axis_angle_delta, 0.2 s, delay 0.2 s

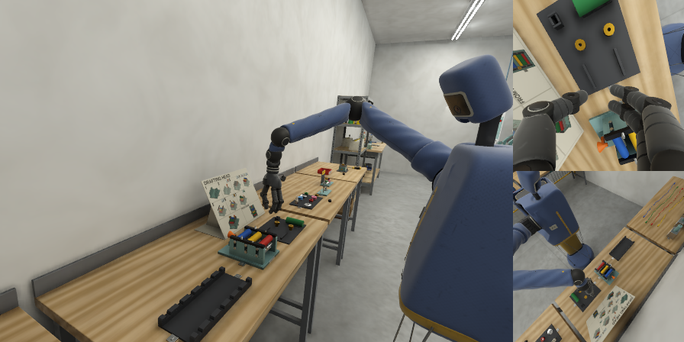R 789 -120 1006, 0 2 -100, -94 35 1, 36, tips 0 -30 176, 15 29 178, -15 28 178. Base. Camera 125 909 1455, 58 -79 -21, -80 -60 5

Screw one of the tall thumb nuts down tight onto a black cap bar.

position: 1.6 -9.3 -3.2; rotation: -0.03 -0.02 1.00 23.7; gripper: 3.6; thumb: 0.0 0.0 0.0; index: 0.0 0.0 0.0; middle: 0.0 -0.1 0.0
base: 0.0 0.0 0.0
